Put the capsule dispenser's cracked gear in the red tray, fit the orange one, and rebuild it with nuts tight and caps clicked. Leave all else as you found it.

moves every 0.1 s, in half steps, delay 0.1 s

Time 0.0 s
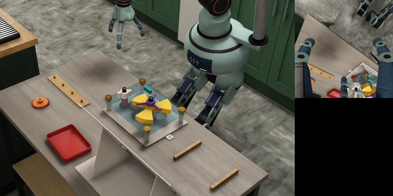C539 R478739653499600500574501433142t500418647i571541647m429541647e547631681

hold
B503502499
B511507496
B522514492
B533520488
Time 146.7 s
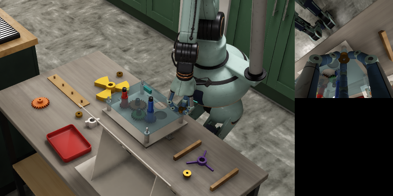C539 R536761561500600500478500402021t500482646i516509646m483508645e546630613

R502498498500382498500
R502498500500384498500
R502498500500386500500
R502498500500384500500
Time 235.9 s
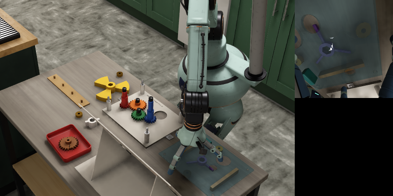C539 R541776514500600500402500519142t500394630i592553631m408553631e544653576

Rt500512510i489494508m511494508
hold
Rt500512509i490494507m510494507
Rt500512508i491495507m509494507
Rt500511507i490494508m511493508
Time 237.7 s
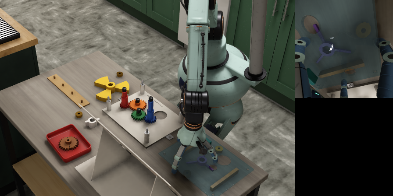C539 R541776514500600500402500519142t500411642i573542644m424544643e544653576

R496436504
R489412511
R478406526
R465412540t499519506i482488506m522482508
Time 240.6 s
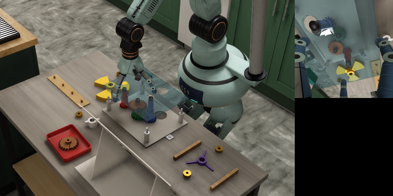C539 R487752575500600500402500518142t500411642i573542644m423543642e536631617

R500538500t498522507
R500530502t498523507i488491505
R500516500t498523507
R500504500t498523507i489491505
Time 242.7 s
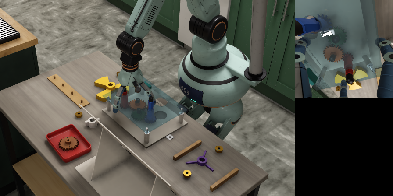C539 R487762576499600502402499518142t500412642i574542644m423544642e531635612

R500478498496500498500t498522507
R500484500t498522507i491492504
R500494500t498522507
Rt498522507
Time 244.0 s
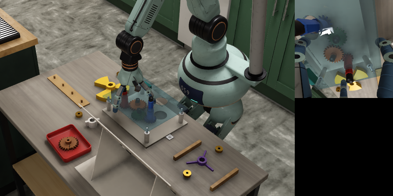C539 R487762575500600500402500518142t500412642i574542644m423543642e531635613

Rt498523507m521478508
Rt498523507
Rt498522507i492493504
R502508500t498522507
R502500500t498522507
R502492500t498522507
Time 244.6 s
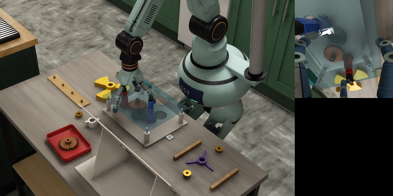C539 R487762576501600500402501518142t500412642i574542643m423543642e531635613

R502484500t498522507
R500478500t498522507
R500484500t498522507
Rt498522507
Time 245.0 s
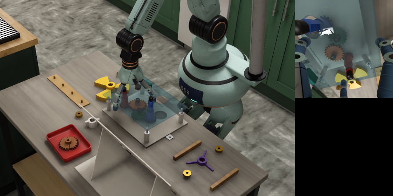C539 R488759576500600500402500518142t500412643i574542644m423543642e533634614

Rt498522507
Rt498522507
Rt498522507
R500504502t498522507
R500510502500502500500t498522507
R500514502t498522507
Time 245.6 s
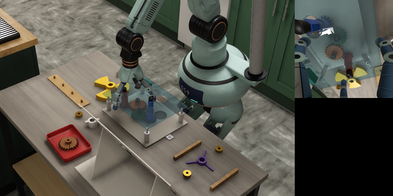C539 R487759576500600500402500518142t500412643i574542644m423543642e533633614

R502514502t498522507
R502514502t498522507
R500512500t497522507
Rt497522507
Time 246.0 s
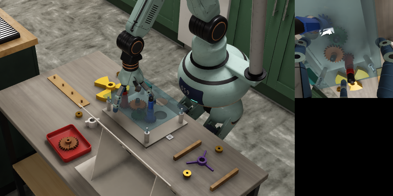C539 R488763576500600500402500519142t500412643i574542644m423543642e531635613

R500500500t497522507
Rt497522507
Rt497522507
R500500500t497522507
R500506498t497522507
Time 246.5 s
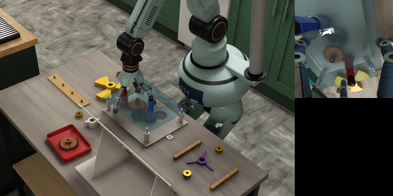C539 R488764576500600500402500519142t500412643i574542644m423543642e530635612

R500512500t497522507
R500510500t497522507
R500506500t497522507
R502502500t497522507
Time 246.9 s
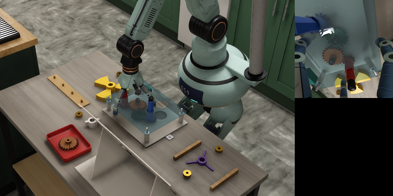C539 R488766576500600500402500519142t500412643i574542644m423543642e529636611

R502502500498498498500t497522507
R500502500t497522507
R500502500500500498500t497522507
Rt497522507
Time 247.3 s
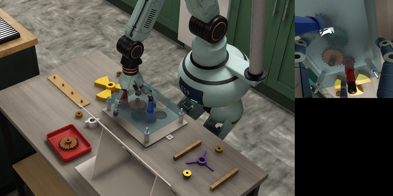C539 R488767576500600500402500518142t500412643i574542644m423543642e529636611

Rt497522507
Rt497522507
Rt497522507
R500502500500500502500t498516506i494495503m516484507
Rt499505502i498498501m505495503
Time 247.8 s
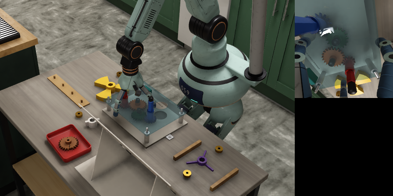C539 R488767576500600500402500519142t500412642i574542644m423543642e528636611

Rt500499499i501501500m499501499
Rt500497498i503502500m497502498
R500500500500500500500t500496497i504502499m496502497
Rt500485488i518510486m483509488
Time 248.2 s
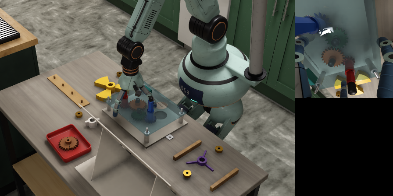C539 R488768576500600500402500519142t500409641i577544643m421545640e528636611

Rt500485488i514508488m484509488
Rt500492494i510506492m492505494
Ri502501498m502500501
Rt500502502
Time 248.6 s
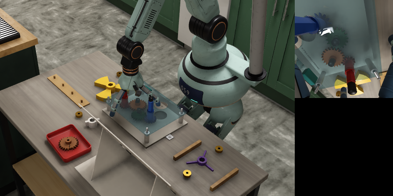C539 R488767576500600500402500519142t500396631i591552632m408553631e528636611

hold
Ri499500500m501499500
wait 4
R500484500
R500464500t500506504i495497504m506497504
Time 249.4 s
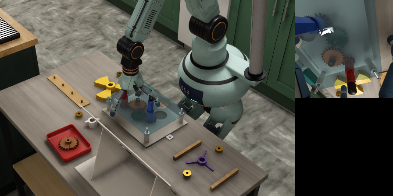C539 R488767576500600500402500519142t500397632i589551633m411551633e528636611

R500450502500490500500t500512509i489494508m511494508
R497446508500474500500t500511509i490494509m511494509
R492458527500452500500t500509507i489493508m510494508
R488476551500430498500t500510506i490494507m510495507
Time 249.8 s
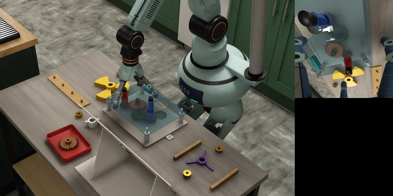C539 R487756577500600500400500504142t500408640i580546641m420546641e534633616

R482492577500414498500t500510506i488493505m511494505
R477502597500404500500t500509504i490494503m511494503
R474506604500398500500t500507502i491495501m509495501
R474506606500396500500t500507500i489494500m511494500
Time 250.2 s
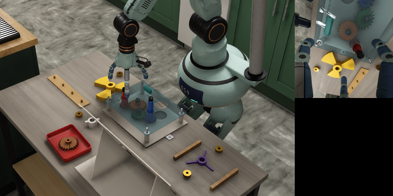C539 R483755596500600500419500441141t500419647i567538647m433539647e537630622

R474506606500396500500t500506500i490494500m510494500
R474506606500398500500t500509500i490494500m510494500
R474508606500396502500t500509500i490494500m510494500
R474512604502398502500t500509500i490494500m510494500
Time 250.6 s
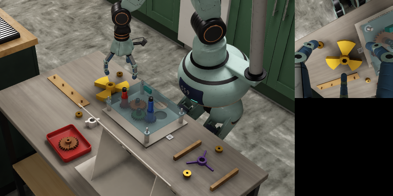C539 R478756619500600499484499401115t500429647i555531647m445532647e536629626

R480526589502414502500t500508500i490494500m510494500
R483542569502434500500t500508500i490494500m510494500
R491548539502462500500t500509500i490494500m510494500
R497542516502484500500t500510500i490494500m510494500
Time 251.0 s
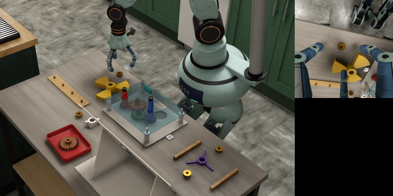C539 R473763637500600499541499409090t500440647i543524647m457525647e528632630

R500526504t500510500i489494500m510494500
Rt500510500i489494500m510494500
Rt500510500i489494500m511494500
Rt500512500i495497500m509495500
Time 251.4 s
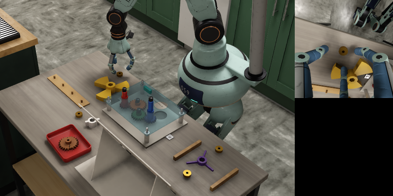C539 R473767638500600500545500411063t500452647i530517647m469518647e523634630

Rt500512500i495497500m505497500
Rt500513500m503498500
Rt500504499i498499499m502499499
Rt500506498i491495497m509495497
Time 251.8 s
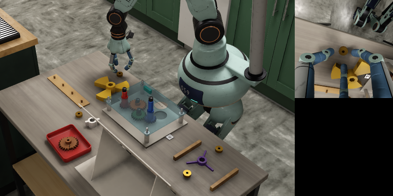C539 R473767638500600500545500411043t500467647i524514647m476514647e523634630

R500502500t500503500i499500500m501499500
R500512502t500508499i493496498m506496498
R500524502t500511497i489494495m511494495
R498530502t500501500i499500500m500501500
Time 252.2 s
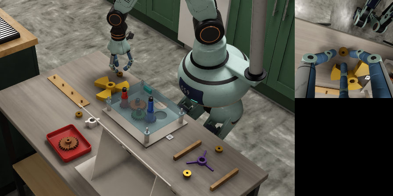C539 R473769638500600500545500411031t500473646i519511645m481511645e522635630

R500530502i507504503m493504503
R500526502t500496502
R500522500i506503502m494503502
R500512500
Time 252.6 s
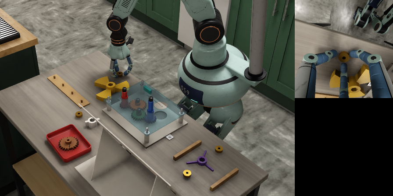C539 R473775638500600500545500411036t500473646i522513647m478513647e517638630

hold
hold
Rt500506500i493496500m506496500
Rt500511500i489494500m511494500
Rt500511500
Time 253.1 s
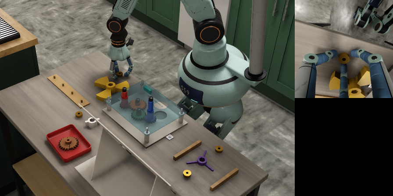C539 R473776638500600500545500411036t500474646i522513647m477513647e515638630

Rt500502499i496497498m504498498
Rt500504497i492495495m507496495
Rt500508495i488493492m512493492
hold
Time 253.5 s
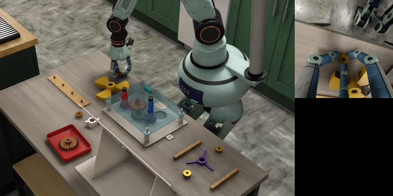C539 R473776638500600500545500411023t500480646i516509647m483509646e515638630

Rt500509496
hold
hold
R502486496500488500500
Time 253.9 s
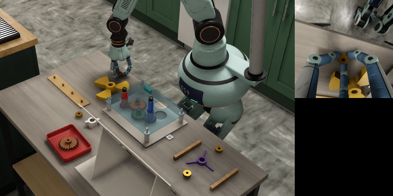C539 R473776638500600500545500411022t500481646i516509646m484509646e515638630

R509472487500476500500
R526466468500460500500
R542462447498442500500
R553458434498432500500
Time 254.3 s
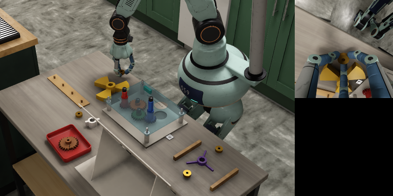C539 R477770633500600500565500424022t500481646i516509646m484509646e521635629

R557454428500426500500
R560452426500422500500
R560454426498422500500
R553458434498430498500
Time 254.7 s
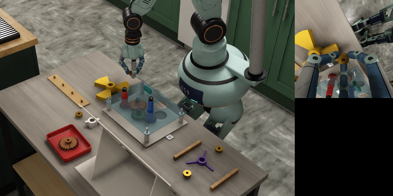C539 R490760617499600501596501471022t500481646i516509646m484509646e539629626

R544464443498440498500
R531482460498458498500
R518500479498478498500
R505506492
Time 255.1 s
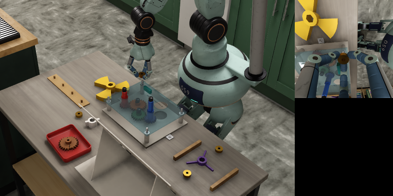C539 R498755606500600500599500510022t500481646i516509646m484509646e550626629

hold
R500500500500500500500
hold
Ri490494495m510493495
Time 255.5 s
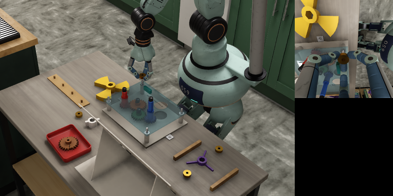C539 R499755606500600500599500512022t500481646i516509646m484509646e549626629

R500502500
R500510498
R500518498
R498522500
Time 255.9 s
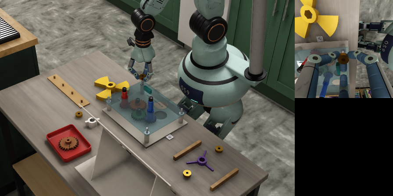C539 R499757606500600500599500512022t500481646i516509646m483509646e548626628

R500520500
R500512500
R500504500
hold
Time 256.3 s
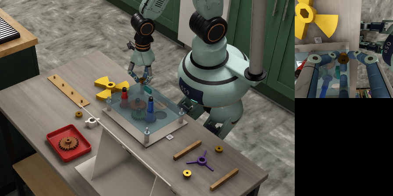C539 R498760605500600500599500512022t500481646i516509646m483509646e545627626

hold
R500500500500548500500
R500500500500598500500
R502500500500614500500
R502500500502616500500
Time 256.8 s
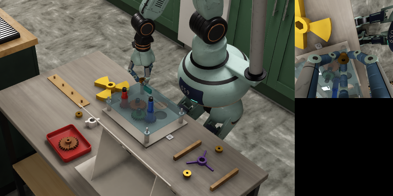C539 R499760605500600500597500476022t500481646i516509646m483509646e544627626

R500500500502616500500
R500500498500618500500
R500500498500616500500
R500500500502616500500
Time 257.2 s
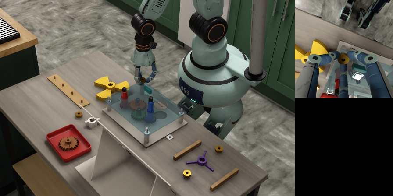C539 R499760605499600500533500405022t500481646i516509646m483509646e545627626

R500500500502618498500
R500500500500616500500
R500500500500616500500
R500500500500614500500
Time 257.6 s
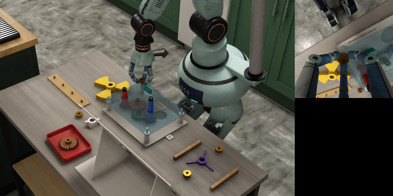C539 R498761605500600500447500415022t500481646i516509646m483509646e544627626

R500500500500616500500
R500500500502618500500
R500500500502616500500
R500500500500614500500t500509495
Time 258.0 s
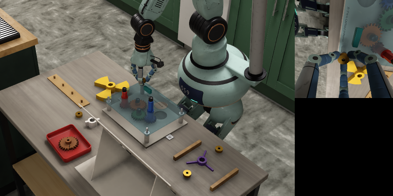C539 R498761605500600500403500477022t500481646i516509646m483509646e544627626

R500500500500616500500
R500500500500618500500
R500500500502616500500
R500500500502616500500
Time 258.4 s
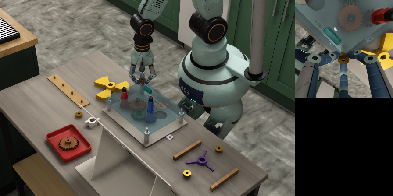C539 R498761605500600500420500560022t500481645i516509646m483509646e544627626

R500500500500616500500
R500498502500616500500
R500500500502616500500
R500500500502616500500
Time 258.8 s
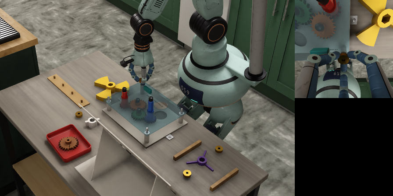C539 R498761605501600499496501600022t500481645i516509646m483509646e544627626

R502498500502616500500
R502500500502606502500
R500500500500568502500
hold
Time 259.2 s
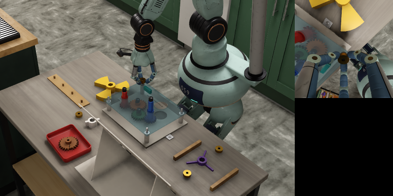C539 R498761605500600500573500569022t500481645i516509646m484509646e544627626

hold
R500498500500500500500
hold
R500500500t500507498i492496497m508494496
Rt500502499i497499499m503498499
Rt500499500i501501500m499501500
Rt500497500i502501500m497502500
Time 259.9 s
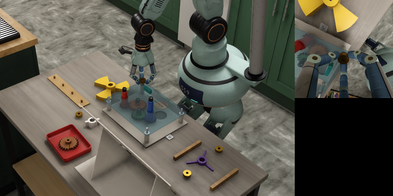C539 R498761605500600500579501561023t500480645i517509646m483510646e544627626

Rm498501500
hold
R500498500500492500500t500501500
R500494500500452500500t500499500i503502500m498501500
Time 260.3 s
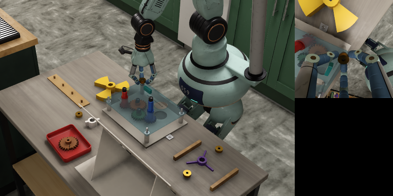C539 R498761605500600500579501561027t500478645i518510646m481511646e544627626

R500490500500406500500t500499501
R500492500500388500500t500498501m498501500
R500498500500386498500
R500500500500382498500t500499500
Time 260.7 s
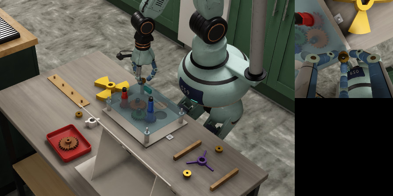C539 R498759605500600500523500597032t500476646i521512646m479512646e546627627

R500500500498382500500
R500500500498384500500t500499500
R500500500498382500500
R500500500498384500500
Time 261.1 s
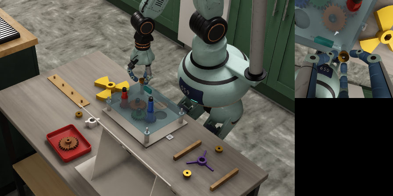C539 R498759605500600500438500579033t500476646i521512646m479512646e545627627

R500500500500384500500
R500500500500384500500
R500500500500382500500
R500500500500382500500
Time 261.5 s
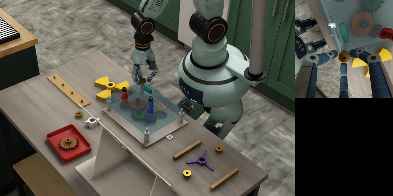C539 R498759605500600500400500501033t500475646i521512646m479512646e545627627

R500500500500384498500
R500500500500384498500
R500500500498384500500
R500500500498384500500
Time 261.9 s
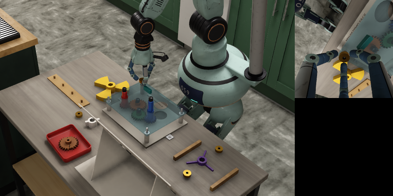C539 R498759605500600500445500416033t500475646i521512646m479512646e545627627

R500498500500384500500
R500500498500384500500
R500500498498382500500
R500500500498384500500
